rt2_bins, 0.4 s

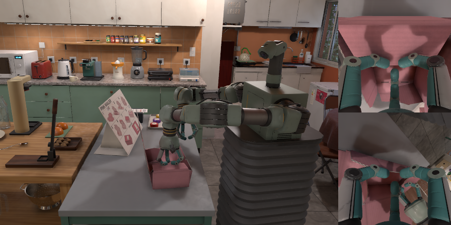R 389 -129 118, 1 51 -86, -3 86 51, 23, tips 0 -20 133, 17 10 133, -17 10 132. L 506 32 71, 1 0 -100, 87 49 1, 20, tips 0 17 129, 14 -11 129, -17 -10 133. Base. Camera 719 1150 693, -17 -93 -31, -98 18 2

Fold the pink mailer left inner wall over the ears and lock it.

0 128 129 128 126 125 128 213 128 128 128 128 128 128 128 128 128 130 126 147 128 125 130 220 128 127 127 126 129 126 133 131 126 127 128 128
